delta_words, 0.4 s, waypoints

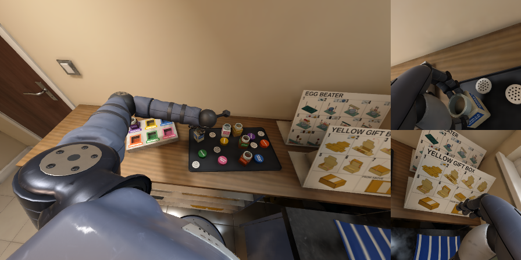R 498 264 -13, 0 100 0, 55 0 83, 96, tips 15 -12 123, 21 106 124, 4 106 125, -13 107 122, -28 104 102. L 19 546 448, 0 100 0, 39 0 -92, 31, tips 15 -23 124, 24 -69 125, 7 -69 125, -10 -40 62, -21 -40 55. Base. Head 34 50. Camera 634, 0 77 64, 100 0 0

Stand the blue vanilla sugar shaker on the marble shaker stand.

R near 2 tipaway 0 L left 70 up 30 away 40 cw 5 close 15t501483496i499509498m500509497r500500497l500500497 B500500500 E500500
